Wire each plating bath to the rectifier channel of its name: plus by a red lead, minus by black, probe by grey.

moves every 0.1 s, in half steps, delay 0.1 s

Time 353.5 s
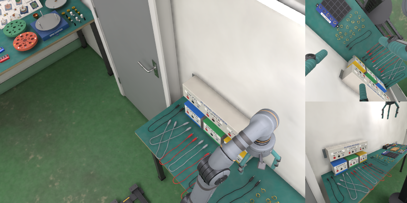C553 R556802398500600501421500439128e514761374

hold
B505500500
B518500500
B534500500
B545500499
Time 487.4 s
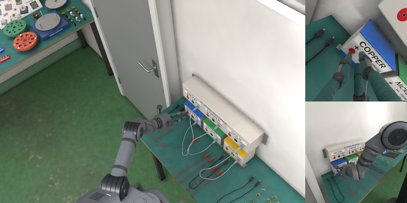C553 R486914530569548554538412529015e428828457

R529492420500506500500
R533496422498510500500
R527502432498516498500
R520506444500518498500
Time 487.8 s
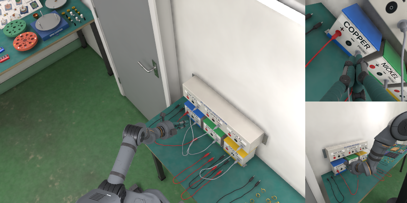C553 R492912513571549551540413528002e431824449

R510510458500516500500
R506508472500512500500
R504506486
hold
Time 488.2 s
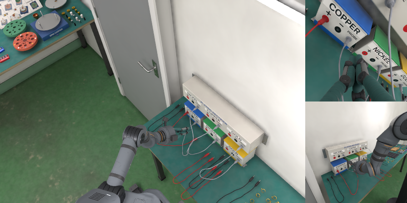C553 R494913505576548544542412523002e430824449

hold
hold
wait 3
R498500502
hold
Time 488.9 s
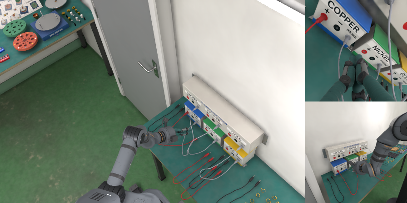C553 R494914505576548543542412523002e430825449

hold
R502500498
R502504484500502500500
R504510468500504500500
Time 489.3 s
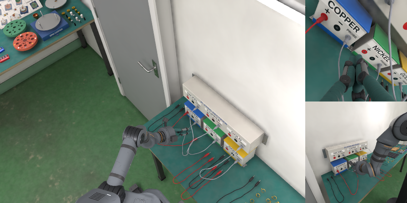C553 R494914504576548543542412523002e430825448

R504518450500508500500
R505524438500510500500
R504534444500510498500
R504542460
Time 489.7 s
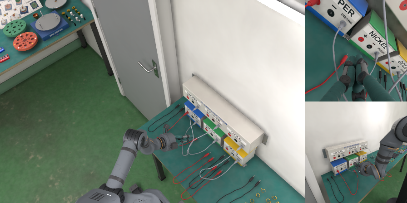C553 R495918493579548539544412520002e431826446

R506542480
R508538496
R500526512
R492510524500500502510
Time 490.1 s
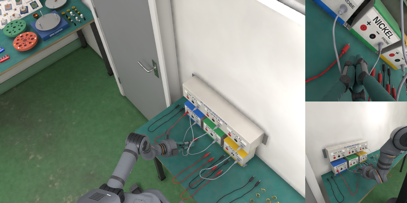C553 R496927490580547537543412520002e431836446

R486502528498500502505
R488500528498500500523
R488500524500500500500
R492500516
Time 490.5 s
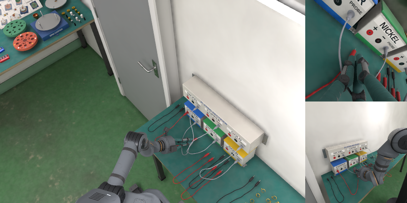C553 R494928496580548537543412520012e429837449

R494500510
hold
hold
hold
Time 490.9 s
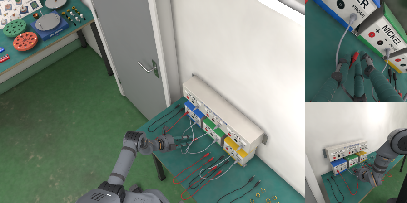C553 R493928498580548537544412520025e428837450

R518500502500498500500
R532502506500494500500
R528514504
R514522502500498500495
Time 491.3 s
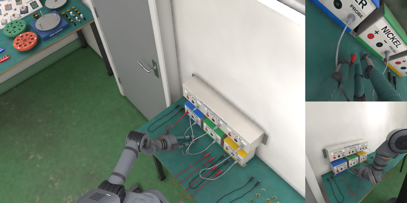C553 R498929498579548539543412521025e432838449

R502516502
R500508502500500500476
R502504500
R504502500
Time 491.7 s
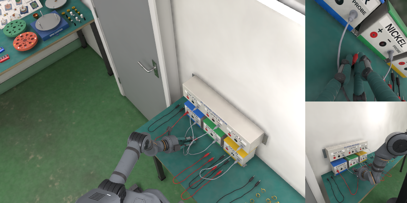C553 R498931499579548539543412521016e433841450

hold
hold
hold
hold
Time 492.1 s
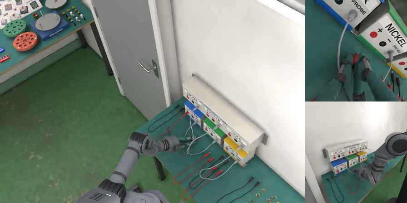C553 R499931499579548539543412521014e433841450

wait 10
R496482498
R492462494502498500500
R488442486502492500500
R482428480500484500500
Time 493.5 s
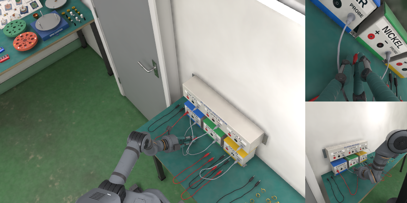C553 R497926498578548541543412521014e433833447

R466420482500478500500
R450416488500474500500
R450410490500480498500
R460408492500490498500
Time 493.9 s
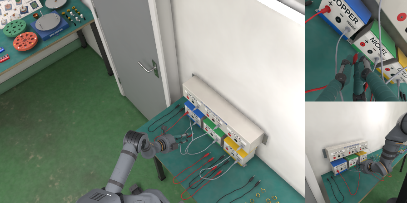C553 R489908494569548554539412528014e430813436

R480414496
R502422502
R532434512
R556446520
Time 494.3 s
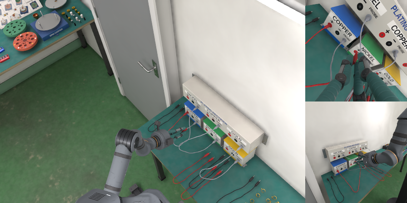C553 R486890493568548555538412529014e429799431

R578464527
R586480529
R576492527
R560498523500498500500
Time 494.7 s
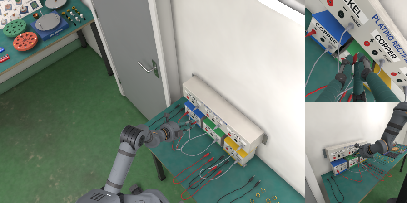C553 R503883499569548555538412529014e438797432

R542502520
R526504516
R512504510
R504502502
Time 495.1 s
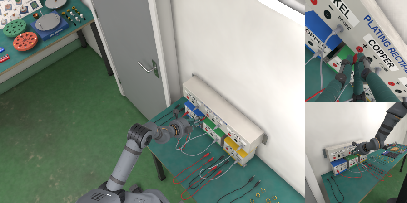C553 R511883503568548555538412530014e443799434

hold
hold
hold
hold
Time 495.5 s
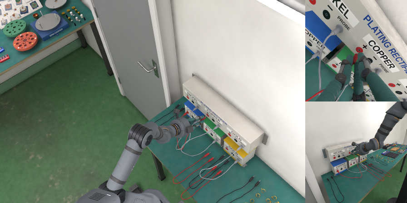C553 R512883503568548555538412530014e443799434

R500500502
R502498506
R506500508
R508500508
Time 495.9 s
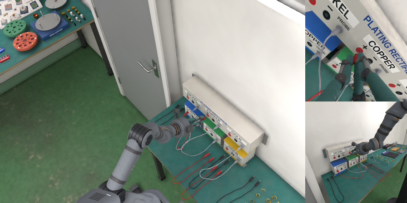C553 R512883504568548555538412530014e443799435

R510500506
R508500506
R508500506
R510498508
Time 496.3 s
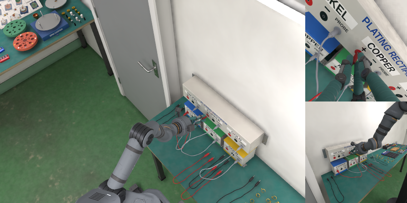C553 R514883505568548555538412530014e444800436

R512498508502500498500
R514498510
R514496508502500496500
R518496510
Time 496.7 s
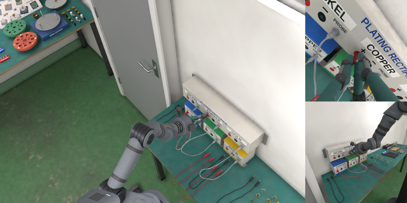C553 R515883506568548555538412530014e445801437

R522494512504502496500
R524494514
R524492512504500494500
R528492514
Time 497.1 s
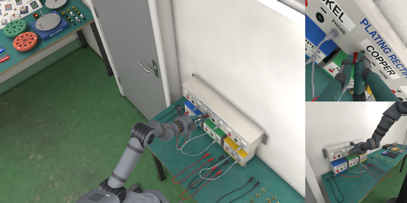C553 R516883507569548555537412529014e446801437

R532490516506502494500
R504504504500500500500
hold
hold
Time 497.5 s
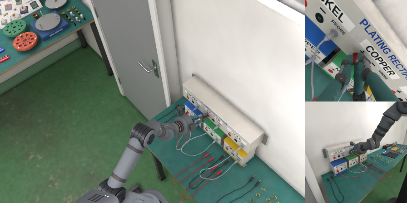C553 R516883507568547555537412529014e445801437

hold
hold
hold
R502504500
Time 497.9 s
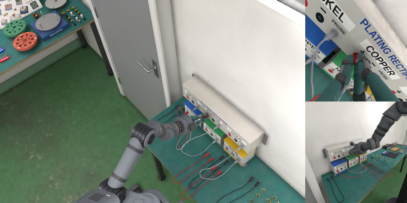C553 R516883507569547556537412529014e445801437

R500504498
hold
hold
hold
hold
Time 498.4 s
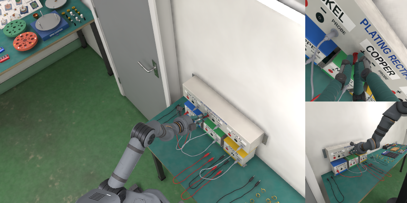C553 R516883507569547556536412529014e445801437

hold
R498504498
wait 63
R498504498498500502511
hold
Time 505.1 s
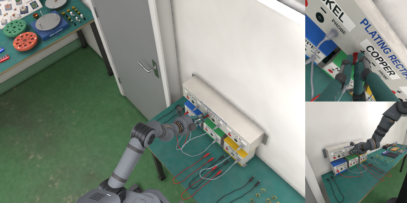C553 R516884507569547556537412529016e445801437

hold
hold
R500496500
R494488494
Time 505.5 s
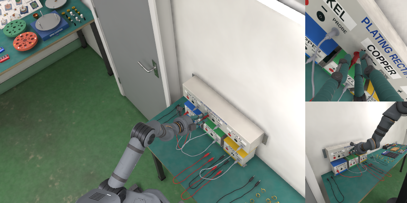C553 R516884507568548555537412530025e445801437

R486480484500500502492
R476476464
R470482446500500500476
R465498430
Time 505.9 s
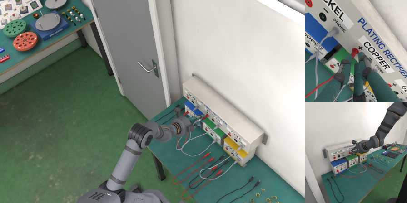C553 R511879500568548556538412530011e442795431

R467514418
R473530416
R481544418e518506486
R493558428e538520510
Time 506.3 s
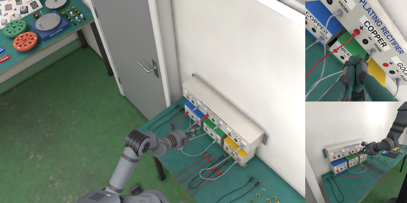C553 R505885481568548556538412530002e442794423

R503568442e554540522
R516578458e560560521
R522582472
R524578482500504500500
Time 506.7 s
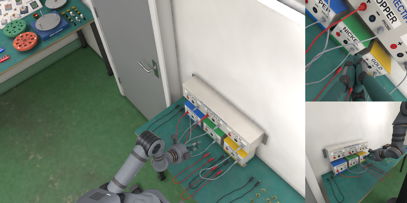C553 R507899472568548555538412530002e451802426

R520566488500508500500
R516550492498508502500
R510534496498506502500
R504516498500504500500
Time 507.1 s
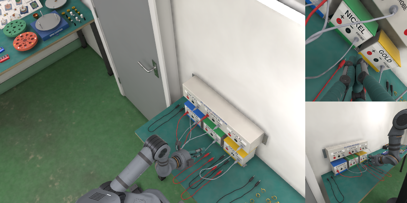C553 R511912470570548552539412528002e457817429

hold
hold
R500500500
R502502500
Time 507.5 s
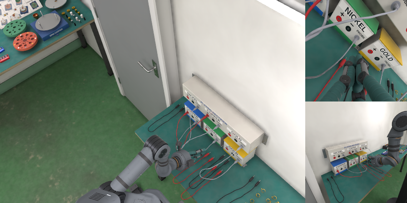C553 R511913469571548551539412528002e457819429

R504514498500502500500
R504528492
R496536482500504500500
R492538474500506500500
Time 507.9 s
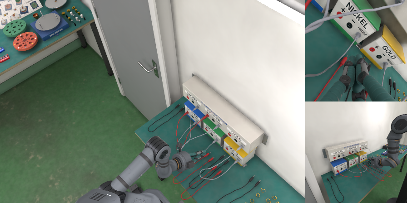C553 R511919467572548550540412527002e458824430

R496540480
R502540496
R500532510
R492518518500500500523
